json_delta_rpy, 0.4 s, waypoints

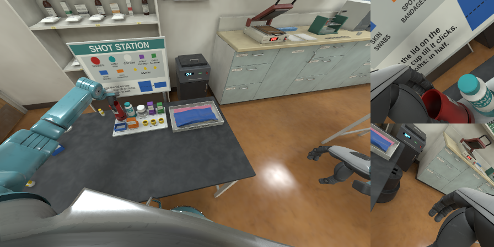R 357 -377 203, 0 0 -100, 100 -1 0, 62, tips 15 8 124, 21 86 125, 4 85 125. L 555 533 112, 0 0 -100, -85 -52 0, 47, tips 15 -14 124, 22 -76 125, 4 -77 125. Base. Camera 125 17 610, 61 14 -78, 22 -98 0

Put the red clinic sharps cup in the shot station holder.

{"right": {"position": {"x": 0.1, "y": 0.3, "z": 0.0}, "thumb": {"thumb_x": 0.1, "thumb_y": 0.2, "thumb_z": 0.0}, "index": {"index_x": -0.1, "index_y": -0.2, "index_z": 0.0}, "middle": {"middle_x": 0.2, "middle_y": -0.4, "middle_z": 0.1}}, "left": {"position": {"x": 1.5, "y": -0.1, "z": -2.8}, "rotation": {"roll": 1.0, "pitch": 0.2, "yaw": 0.0}, "grip": 0.34, "thumb": {"thumb_x": 0.9, "thumb_y": -10.7, "thumb_z": -1.1}, "index": {"index_x": -0.3, "index_y": 7.6, "index_z": -1.0}, "middle": {"middle_x": 0.2, "middle_y": 3.3, "middle_z": -1.5}}}
